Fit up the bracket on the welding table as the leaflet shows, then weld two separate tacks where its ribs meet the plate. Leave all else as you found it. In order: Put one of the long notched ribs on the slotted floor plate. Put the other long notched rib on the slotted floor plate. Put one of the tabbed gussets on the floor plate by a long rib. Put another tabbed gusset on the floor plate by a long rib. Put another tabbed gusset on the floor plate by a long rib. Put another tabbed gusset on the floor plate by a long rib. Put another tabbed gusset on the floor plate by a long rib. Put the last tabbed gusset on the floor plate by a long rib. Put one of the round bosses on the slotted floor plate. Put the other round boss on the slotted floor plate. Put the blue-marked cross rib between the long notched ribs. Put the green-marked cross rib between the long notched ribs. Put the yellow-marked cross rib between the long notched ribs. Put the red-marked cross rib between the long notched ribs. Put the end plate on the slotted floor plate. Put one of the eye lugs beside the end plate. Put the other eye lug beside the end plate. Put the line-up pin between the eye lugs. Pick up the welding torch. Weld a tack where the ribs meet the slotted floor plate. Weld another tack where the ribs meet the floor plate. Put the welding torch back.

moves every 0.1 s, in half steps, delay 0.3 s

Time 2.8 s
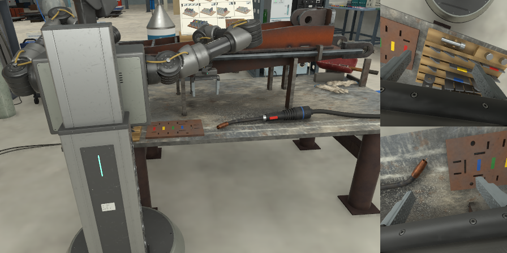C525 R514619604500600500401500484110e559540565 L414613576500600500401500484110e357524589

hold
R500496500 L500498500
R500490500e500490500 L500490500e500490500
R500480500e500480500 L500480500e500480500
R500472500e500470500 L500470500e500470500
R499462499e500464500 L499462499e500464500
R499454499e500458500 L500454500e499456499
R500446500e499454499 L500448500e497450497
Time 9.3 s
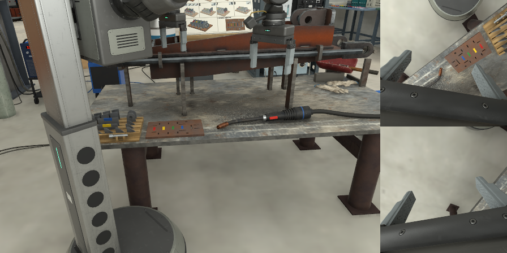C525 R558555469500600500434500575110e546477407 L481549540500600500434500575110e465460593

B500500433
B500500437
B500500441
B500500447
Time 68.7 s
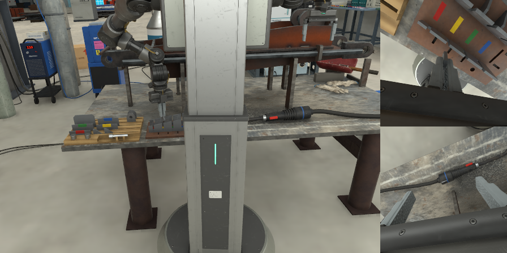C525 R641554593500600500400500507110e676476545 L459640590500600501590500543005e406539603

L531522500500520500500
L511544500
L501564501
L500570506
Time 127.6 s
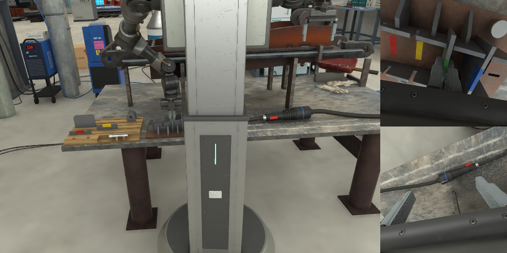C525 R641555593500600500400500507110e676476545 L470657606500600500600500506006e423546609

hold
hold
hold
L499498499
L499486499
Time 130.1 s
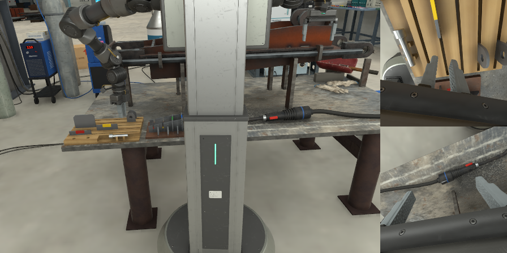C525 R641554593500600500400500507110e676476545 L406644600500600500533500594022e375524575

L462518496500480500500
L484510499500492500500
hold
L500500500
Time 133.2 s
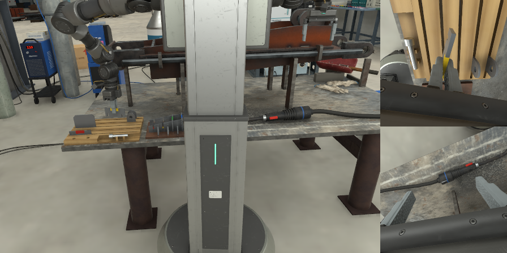C525 R641554593500600500400500507110e676476545 L399637600500600501526500597006e371519570

L593500508500556500500
L592498510500556500500
L595498510500556500500e554520565
L593498508499556499500e559518565
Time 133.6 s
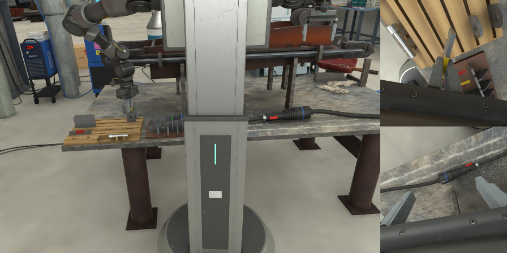C525 R641554593500600500400500507110e676476545 L418637601500600500563500578006e377523581

L592498507499556499500e564516564
L591498508501556499500
L583498507500552500500
L574500506500544500500
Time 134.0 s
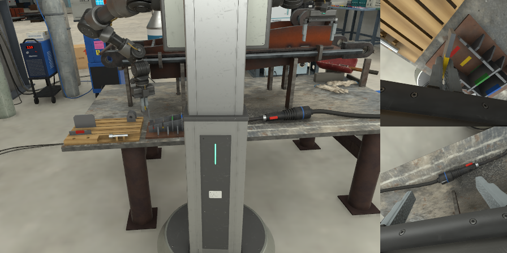C525 R641555593500600500400500507110e676476545 L435637603500600500586500551006e388527593

L554510506500532500500
L534524503500522500500
L517544500
L506554500
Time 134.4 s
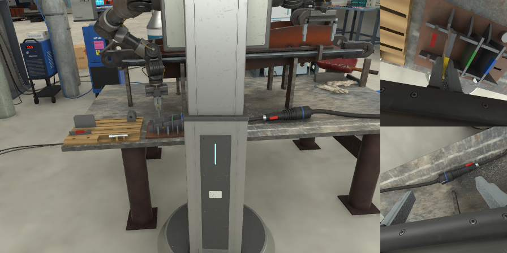C525 R641555593500600500400500507110e676476545 L454637605500600500599500514006e402531604

L500546500
L500528500501500499500
L500512500
L499502499
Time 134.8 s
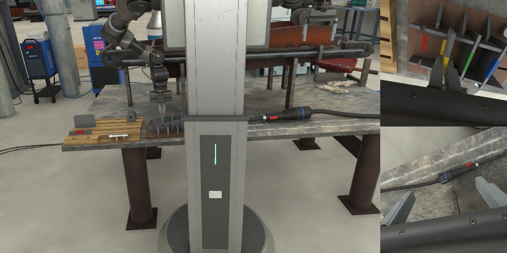C525 R641554593500600500400500507110e676476545 L457647605500600500600500507006e408537606

hold
hold
hold
L500500500
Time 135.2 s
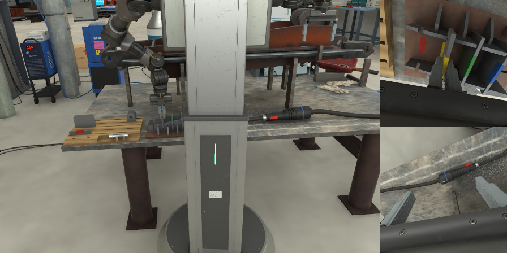C525 R641555593500600500400500507110e676476545 L457650605500600500600500507006e409540605

L501502501
L503504500499502501500
L503508500
L500510500
L500510500e506502503
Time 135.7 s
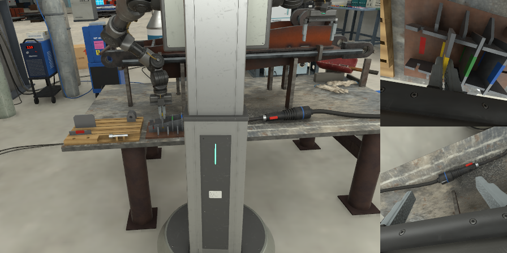C525 R641555593500600500400500507110e676476545 L457650605500600500600500507006e409540605

L500508500
L500508500
L500510500
L500510500
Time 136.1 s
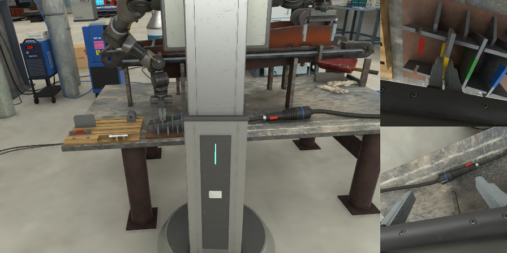C525 R641555593500600500400500507110e676476545 L457652605500600499600500506006e410541605

L500510500
L500510500
L500510500
L500510500
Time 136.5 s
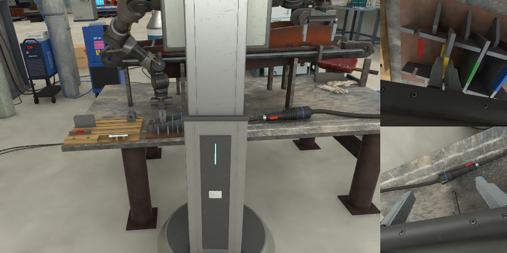C525 R641555593500600500400500507110e676476545 L457655605500600499600500506006e411542605

L500510497
L500508500
L500506500
hold
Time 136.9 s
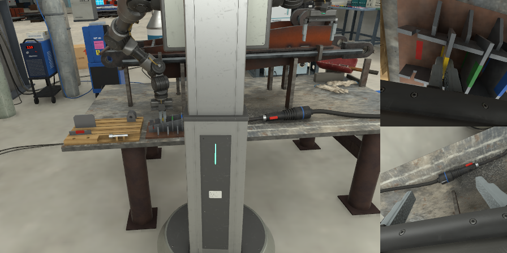C525 R641555593500600500400500507110e676476545 L457657605500600499600500506006e412544604

L499500499500500500500
L500500500
hold
L500498500
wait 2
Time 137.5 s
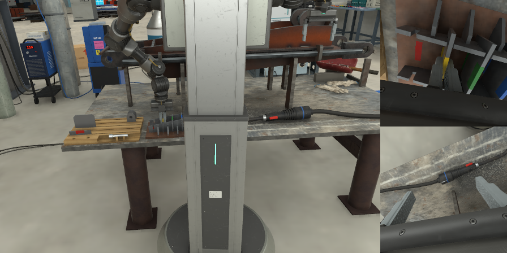C525 R641555593500600500400500507110e676476545 L457658605500600500600500506006e412545604

hold
L500500500500500500516
hold
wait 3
L500486500
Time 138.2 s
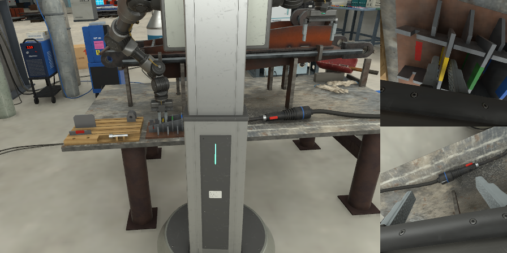C525 R641554593500600500400500507110e676476545 L457658605500600500600500506018e412545604

L499470499
L494448500500498500500
L487434496500494500500
L465444493500484500500
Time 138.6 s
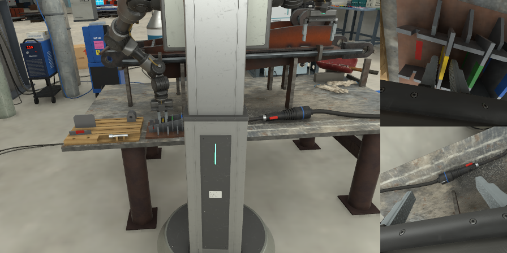C525 R641555593500600500400500507110e676476545 L457657605500600500600500506022e412544604

L432470486500470500500
L401490480500458500500
L383498476500450500500e411470431
L371500476500446500500e412466424
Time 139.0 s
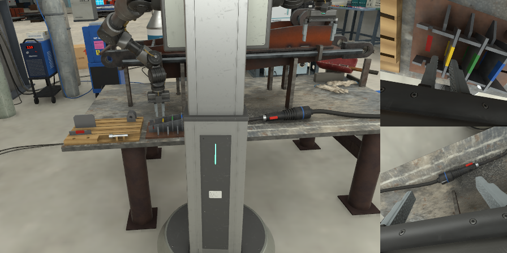C525 R641555593500600500400500507110e676476545 L452645604500600500599500514022e405537604

L367500475500442500500e416464417
L368500473500444500500e426466415
L368500473500444500500e438466418
L370500475500444500500e448466425
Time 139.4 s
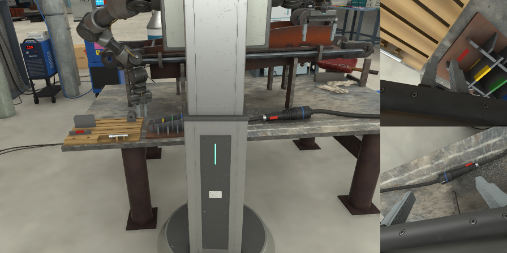C525 R641555593500600500400500507110e676476545 L428645600500600500588500548022e388531591

L370500475500444500500
L371500476500444500500
L373500475500444500500
L373500475501444501500
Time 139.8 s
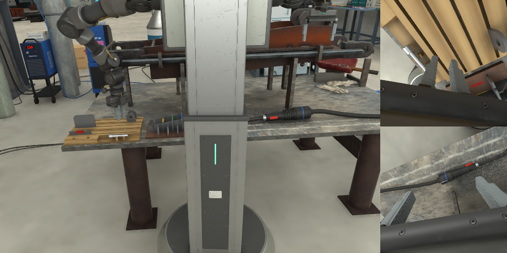C525 R641555593500600500400500507110e676476545 L401645594500600500562500579022e374524574

L370500475501446501500
L377514476500448500500
L391530479500454500500
L419538485500464500500
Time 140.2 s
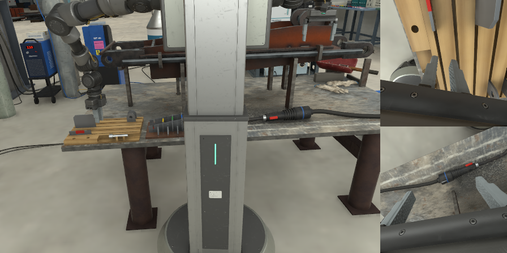C525 R641554593500600500400500507110e676476545 L378645590500600500531500595022e368520563

L448532490501476501500
L476520496
hold
L499500499
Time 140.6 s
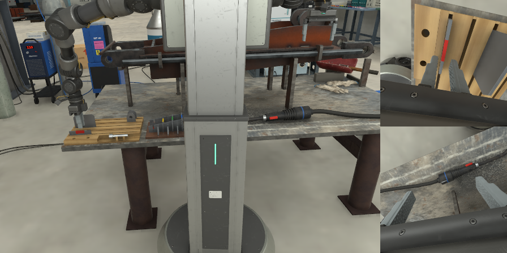C525 R641554593500600500400500507110e676476545 L354651586501600500496500600022e369524561

hold
hold
L501508501500498500500
L500518503
L500526503e514524520
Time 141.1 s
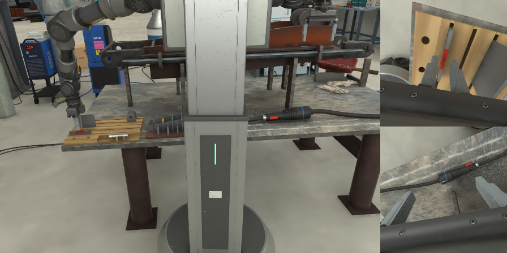C525 R641555593500600500400500507110e676476545 L352652585500600500494500600022e370526561

L500526500499500499500e516524518
L501522501
L500518500499500501478
L500510500
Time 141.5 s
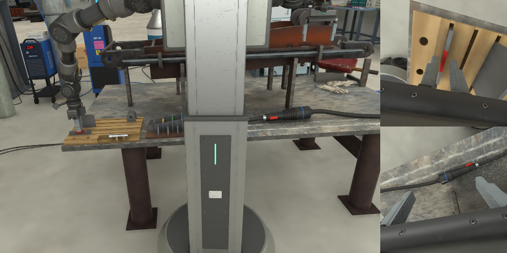C525 R641554593500600500400500507110e676476545 L352656585500600500493500600022e371529563

L499504499
hold
hold
hold
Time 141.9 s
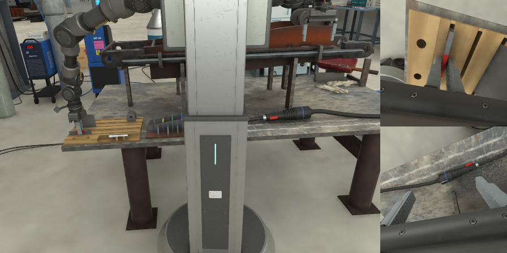C525 R641554593500600500400500507110e676476545 L353659586500600499493501600006e374533565

hold
L500486500
L500464500
L503432500501502499500
L513412501501506499500
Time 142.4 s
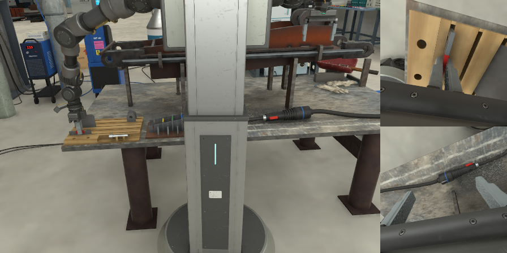C525 R641555593500600500400500507110e676476545 L352659585500600499493501600006e374533565

L535416507500516500500
L561436513500528500500
L588466520499542499500
L605488522499552499500
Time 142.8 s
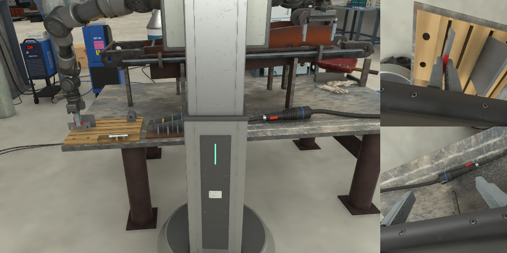C525 R641554593500600500400500507110e676476545 L353648586500600500495500600006e368522560

L619498525499558499500
L620500524500558500500
L620498524501558499500e518516547
L617498524501558499500
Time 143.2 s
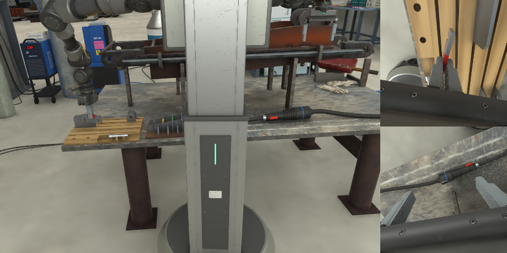C525 R641554593500600500400500507110e676476545 L372639590500600500527500596006e366515558

L619498525500558500500
L619500522499558499500
L620500527499558499500
L616498525500556500500e552528578
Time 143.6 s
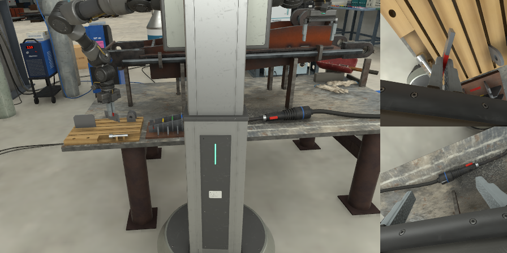C525 R641554593500600500400500507110e676476545 L394639594500600500560500580006e370519567

L617498524500556500500e561526583
L616498522500556500500e568526582
L602500520500550500500e567524572
L589500518501542499500
